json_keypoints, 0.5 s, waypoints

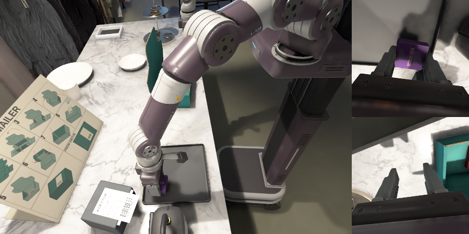R 399 -227 159, 0 -1 -100, 2 100 -1, 51. L 465 476 45, 0 0 -100, -1 100 0, 55. Base. Camera 325 761 663, 13 -68 -73, -99 -10 -8
{"right": {"points": [398.9, -226.1, 279.3, 398.7, -262.8, 159.7, 400.3, -191.9, 159.0]}, "left": {"points": [464.9, 475.4, 165.0, 464.7, 513.1, 45.1, 465.4, 438.2, 44.9]}, "base": [0.0, 0.0, 0.000]}

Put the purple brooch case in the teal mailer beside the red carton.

{"right": {"points": [398.6, -226.6, 279.4, 398.4, -263.2, 159.7, 399.9, -192.3, 159.1]}, "left": {"points": [458.7, 396.2, 227.0, 460.5, 433.2, 107.2, 460.9, 360.5, 106.9]}}
